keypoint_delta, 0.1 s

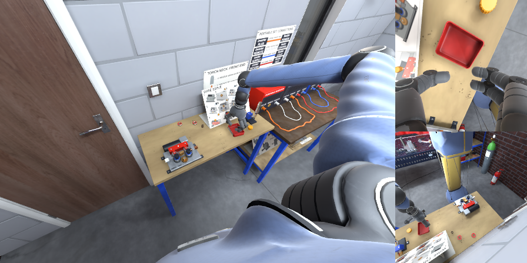R 259 718 732, -1 100 -1, 66 0 -75, 41, tips 0 -34 159, 15 30 160, -15 30 159. Base. Camera 804, 0 72 69, 100 0 0

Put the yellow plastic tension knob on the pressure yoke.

R551504519515500503490500502t500503499i500498499m500498500 B500500500
